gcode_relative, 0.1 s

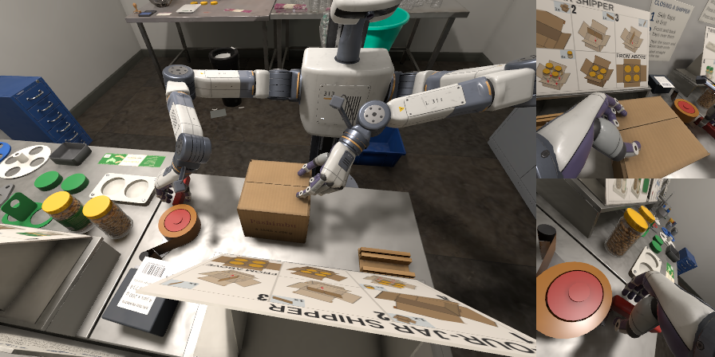R 507 -488 42, 0 0 -100, 13 -99 0, 45, tips 15 17 124, 21 77 125, 4 76 125, -12 77 122, -28 79 109. L 499 -110 162, 2 -71 -70, -100 -1 -2, 35, tips 18 -12 124, 16 -81 125, 6 -43 73, -10 -41 65, -21 -39 59. Base. Camera 883 -111 635, -63 -14 -76, -16 99 -5

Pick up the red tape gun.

T1 G91 G1 X-0.1 Y0.0 Z-5.2 A0.0 B0.0 C0.0 S22.0
T1 M100 (thumb) 0.0 3.7 0.0
T1 M100 (index) 0.0 -3.7 0.0
T1 M100 (middle) 0.0 -3.6 0.0
T1 M100 (ring) 0.0 -3.8 0.0
T1 M100 (little) 0.0 -3.8 0.0
T2 G91 G1 X0.0 Y0.0 Z0.0 A0.0 B0.0 C0.0 S37.2
